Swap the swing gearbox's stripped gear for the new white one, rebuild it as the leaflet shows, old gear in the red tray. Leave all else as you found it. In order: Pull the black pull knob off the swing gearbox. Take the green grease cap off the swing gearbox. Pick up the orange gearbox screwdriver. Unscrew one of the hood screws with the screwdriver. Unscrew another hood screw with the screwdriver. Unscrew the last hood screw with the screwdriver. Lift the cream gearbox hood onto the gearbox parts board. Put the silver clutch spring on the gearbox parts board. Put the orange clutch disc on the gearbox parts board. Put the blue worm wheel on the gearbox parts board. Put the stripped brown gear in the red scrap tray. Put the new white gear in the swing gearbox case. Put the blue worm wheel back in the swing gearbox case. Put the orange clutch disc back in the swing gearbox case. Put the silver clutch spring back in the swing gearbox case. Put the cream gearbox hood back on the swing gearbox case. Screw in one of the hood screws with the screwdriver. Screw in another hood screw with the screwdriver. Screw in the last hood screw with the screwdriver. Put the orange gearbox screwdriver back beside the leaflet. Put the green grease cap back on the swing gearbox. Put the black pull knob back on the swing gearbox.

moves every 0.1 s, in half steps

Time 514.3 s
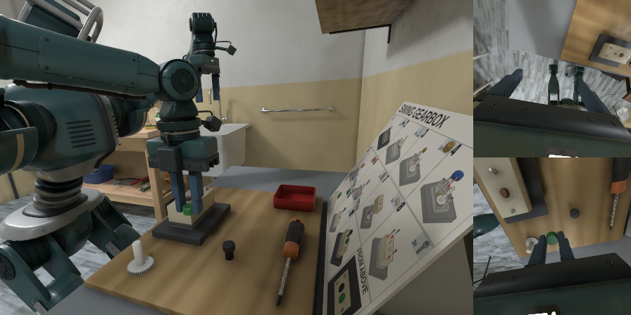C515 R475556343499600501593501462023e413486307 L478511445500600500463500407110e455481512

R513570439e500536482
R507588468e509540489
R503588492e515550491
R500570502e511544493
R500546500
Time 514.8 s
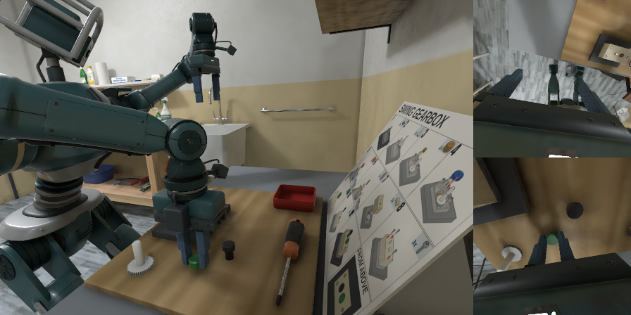C515 R476577337499600500593501462023e415497303 L478511445500600500463500407110e455481512

R500520500
hold
hold
R500502502500500500521
hold
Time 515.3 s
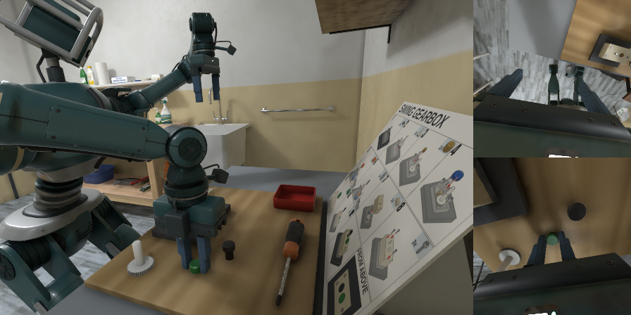C515 R476578337499600500593501462030e415499303 L478511445500600500463500407110e455481512

hold
hold
hold
hold
R500496498
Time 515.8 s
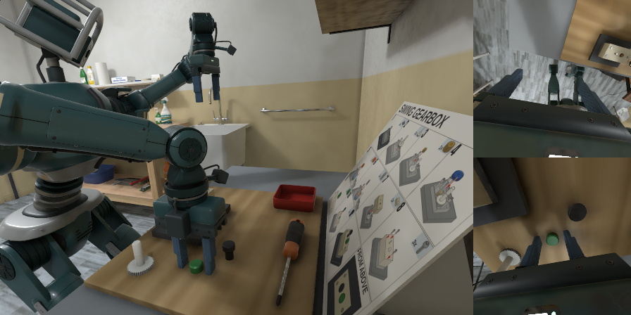C515 R476578337499600500593501462044e415499303 L478511445500600500463500407110e455481512

R500480498
R502458500
R510432503
R524420502
R556442505502500500500
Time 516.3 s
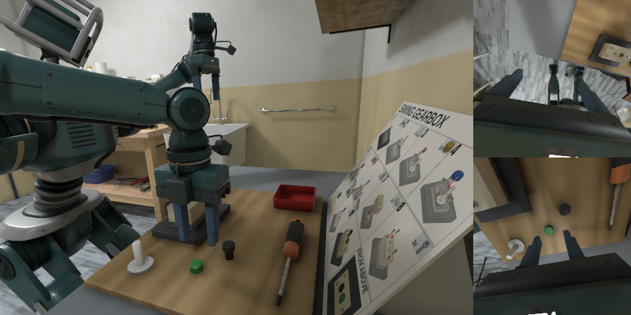C515 R481563337500600500592500462044e414494304 L478511445500600500463500407110e455481512

R588472509504500498500
R601492511504500498500e571508560
R603496511504500498500e572514568
R601498511
R595500510502500498500
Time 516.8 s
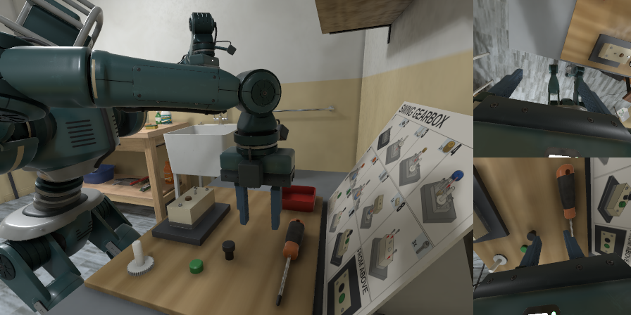C515 R508560340500600504592502462044e433497321 L478511445500600500463500407110e455481512

R578500507502500496500
R554500505
R530500503
hold
hold
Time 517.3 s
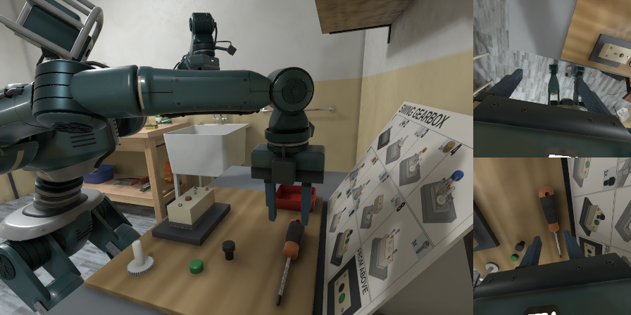C515 R518560341501600505593501462044e442504335 L478511445500600500463500407110e455481512

R500500498500500500500
hold
hold
hold
hold
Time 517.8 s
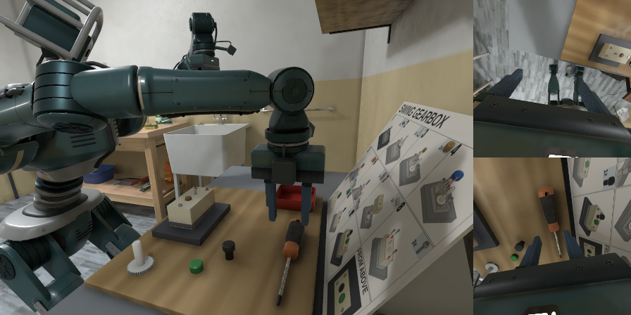C515 R518560341501600506593501462044e442504336 L478511445500600500463500407110e455481512

R502518500
R506536501
R506558502
R506568502
R504562502
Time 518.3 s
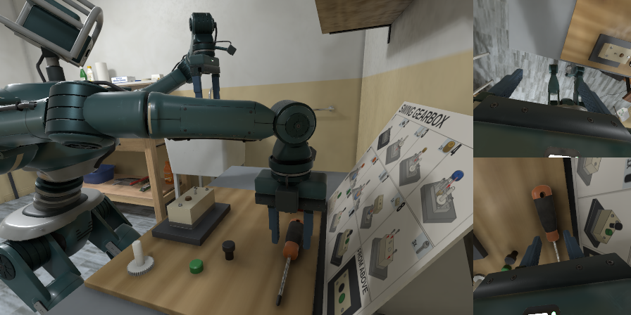C515 R519574341501600505592501462044e444510337 L478511445500600500463500407110e455481512

R502544500
R500522500
hold
hold
hold
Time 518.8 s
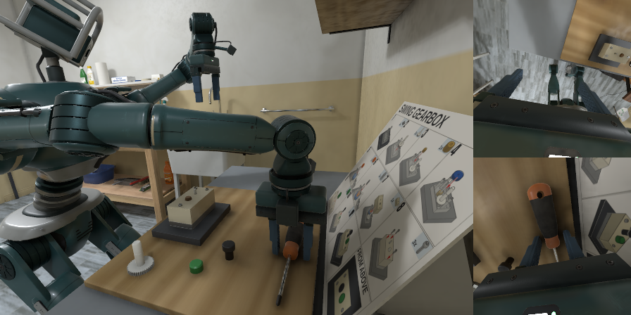C515 R519578341501600505592501462044e444513337 L478511445500600500463500407110e455481512

R500500500500502500460 L500500500500500500460
R500500500500502500460 L500500500500500500460
R500500500500500500461 L500500500500500500460
L500500500500500500460
L500500500500500500462
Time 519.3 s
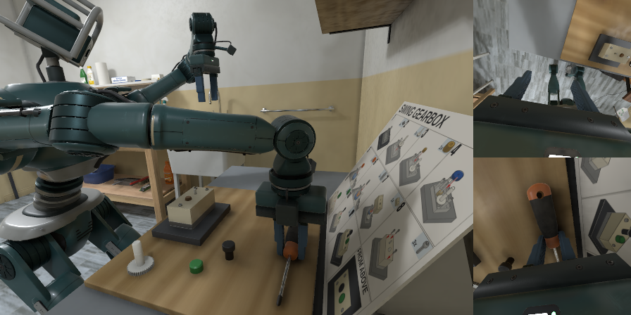C515 R519578341501600505592501461026e444513337 L478511445500600500463500407074e455481512

hold
hold
hold
hold
hold
